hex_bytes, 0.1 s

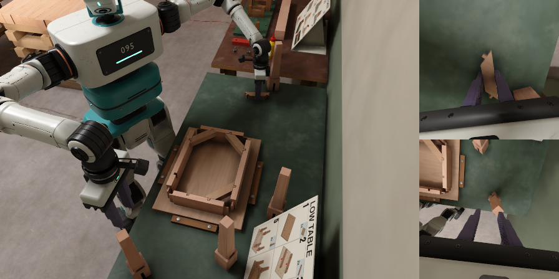R -229 673 388, 0 100 0, -27 0 -96, 44. L 203 969 1186, 1 100 0, 8 0 100, 27. Base. Camera 1765, -2 73 68, 100 3 0

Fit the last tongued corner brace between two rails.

800800800800800800A878127D177E80080280EFF7800800800
